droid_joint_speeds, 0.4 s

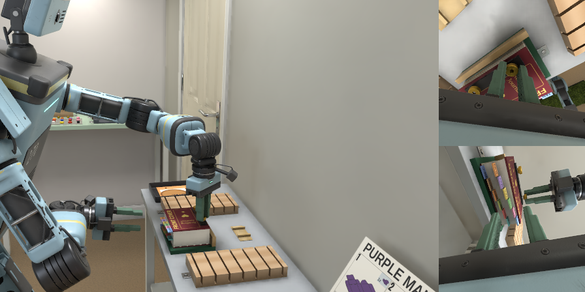R joints 51 12 -101 109 -54 -95 -1, 358 43 73, 98 15 -14, 14 3 99, 36. L joints 96 11 -86 72 76 -86 -158, 546 32 92, 0 -1 -100, -63 -78 1, 19. Torso joints 454. Base. Camera 411 -1245 665, 13 95 -27, 99 -12 4

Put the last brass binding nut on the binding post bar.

[0.00, 0.00, 0.00, 0.00, 0.00, 0.00, 0.00, 0.67, 0.00, 0.00, 0.01, 0.00, 0.00, 0.00, 0.03, 1.00, 0.000, 0.000, 0.000, 0.000]
